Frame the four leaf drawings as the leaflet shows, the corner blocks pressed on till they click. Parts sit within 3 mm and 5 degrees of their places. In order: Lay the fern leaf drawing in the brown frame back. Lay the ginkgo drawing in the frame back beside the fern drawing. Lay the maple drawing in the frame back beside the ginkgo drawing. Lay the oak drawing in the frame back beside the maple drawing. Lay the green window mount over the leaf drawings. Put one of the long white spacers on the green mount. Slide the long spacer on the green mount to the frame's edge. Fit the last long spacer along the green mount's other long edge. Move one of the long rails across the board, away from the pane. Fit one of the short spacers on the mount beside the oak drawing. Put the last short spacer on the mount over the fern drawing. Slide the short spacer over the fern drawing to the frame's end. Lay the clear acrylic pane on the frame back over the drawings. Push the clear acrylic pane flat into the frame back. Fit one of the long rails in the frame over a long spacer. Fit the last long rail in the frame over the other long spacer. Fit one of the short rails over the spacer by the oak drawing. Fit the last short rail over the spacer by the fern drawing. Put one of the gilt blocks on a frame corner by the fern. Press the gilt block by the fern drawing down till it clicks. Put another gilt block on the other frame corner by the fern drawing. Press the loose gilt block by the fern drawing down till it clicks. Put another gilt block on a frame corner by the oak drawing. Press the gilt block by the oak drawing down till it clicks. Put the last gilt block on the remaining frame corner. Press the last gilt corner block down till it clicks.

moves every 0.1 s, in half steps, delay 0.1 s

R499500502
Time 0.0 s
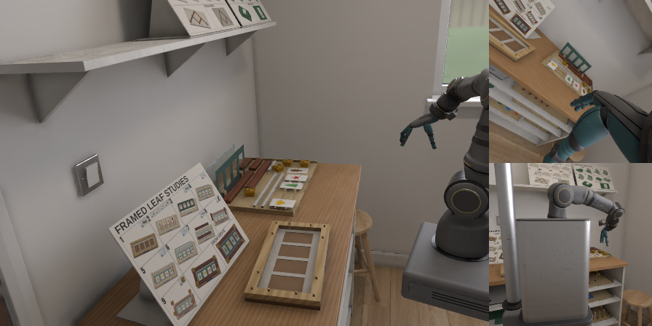C521 R636614567500600500415500553081t513490603i518589604m503590605e646553480

Rm500499500
Ri498500500m500484499
Ri496500500m500463488
Ri496500500m501453468
Ri497500500m502465463
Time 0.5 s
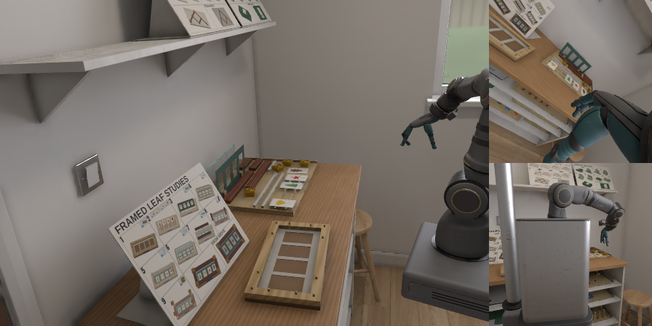C521 R636614567500600500415500553073t513490603i515589604m503562599e646553481

hold
hold
Rm500499494
R497500501m500500496
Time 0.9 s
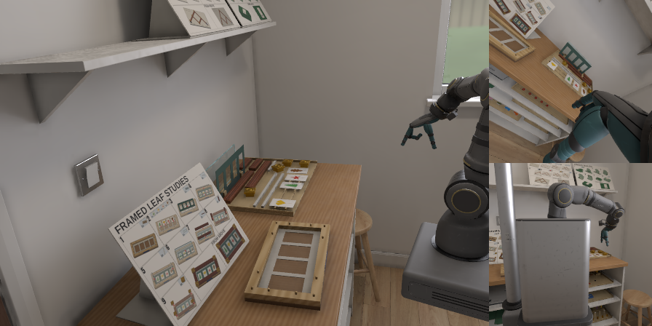C521 R636614567500600500415500553061t513490603i513589604m505536566e646553481

R482506500500492500500t500506501i500495501m500500497
R458516499500482500500t500511501i500490501
R428530497500466500500t500514503i500486503m500500498
R403542496500454500500t500502500i500497500m500500499
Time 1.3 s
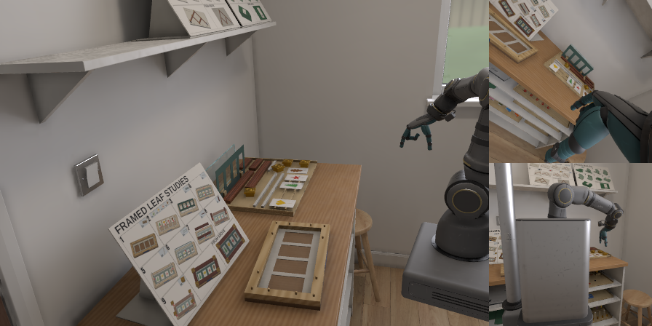C521 R632616567500600500412500548049t513497605i513581605m505536563e645553481

R386548494500446500500t500505500i500495500
R378550493500442500500t501519499i501481499m500500498
R375552494500440500500t500499499i500502499m500500501
R375552494500440500500t500494499m500500501
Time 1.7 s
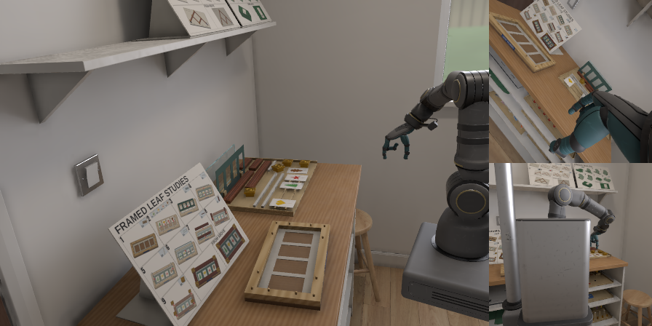C521 R614623566500600500402500519030t513510605i514567606m505537561e633552489

R375554494500440500500
R376554493499440502500
R376554493499440502500
R376554493499440502500
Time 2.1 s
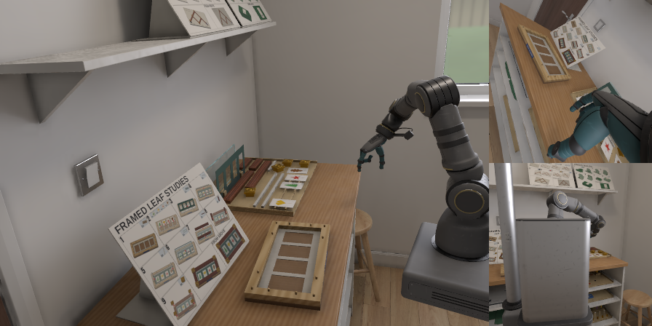C521 R593632565501600500401501483045t513500604i513579605m505537562e614557498

R377554491501440503500
R377554491501440503500
R376552493501440503500
R376552493500440500500e433572540
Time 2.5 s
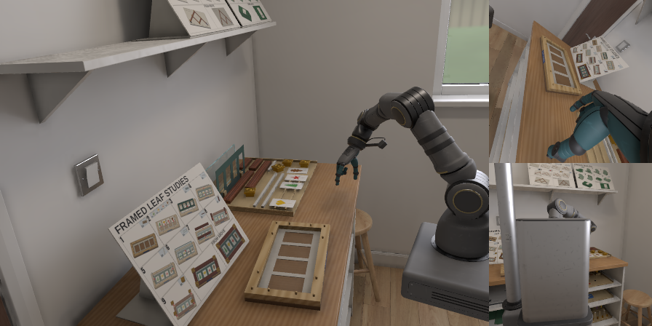C521 R572641563500600500413500450045t513500604i513579605m505537562e602565506

R378552492500442500500e435580539
R383550492500444500500e441586537
R398544493501452503500
R421534496501462503500
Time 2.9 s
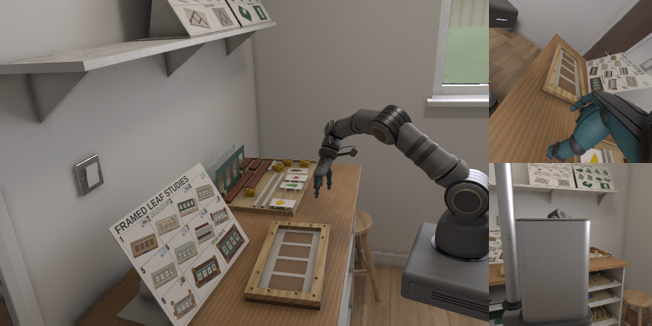C521 R552650562501600500435500424045t513500604i513579605m505537562e591578512

R450522497501476503500
R474510498
R491502500500496500500
R498500499500498500500
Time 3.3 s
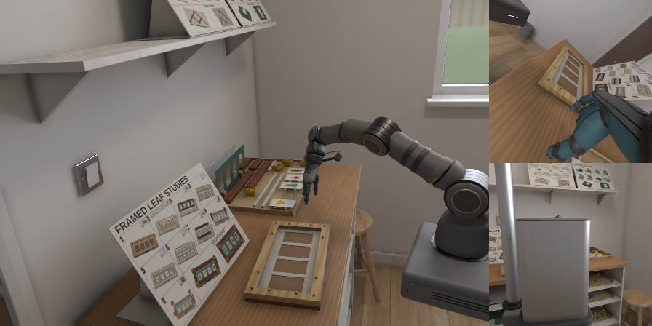C521 R543654561500600500446500416045t513500604i513579605m505537562e587587516

hold
hold
B500499500
B502494502
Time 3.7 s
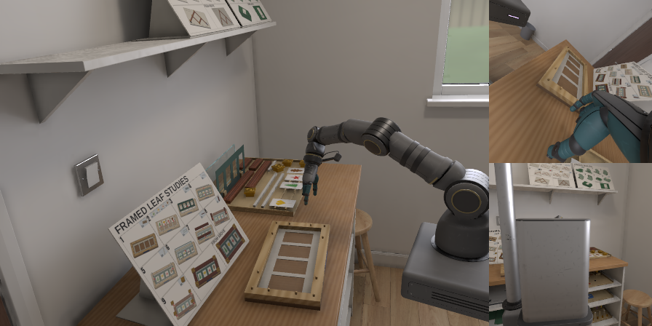C521 R543654561500600500447500415045t513500604i513579605m505537562e587588517

B506485506
B510474511
B514463515
B517454519
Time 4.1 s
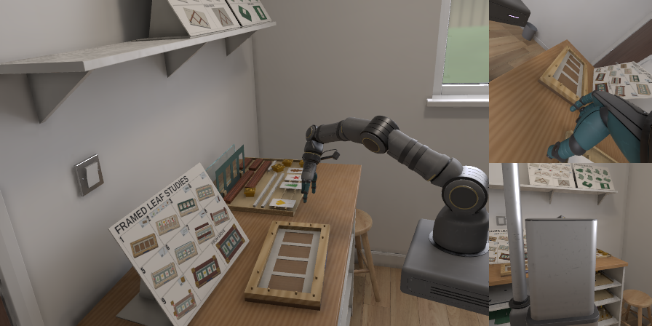C521 R543654566500600500448500414045t513500604i513579605m505537562e588588522

B520447522
B523442524
B525438526
B525436527
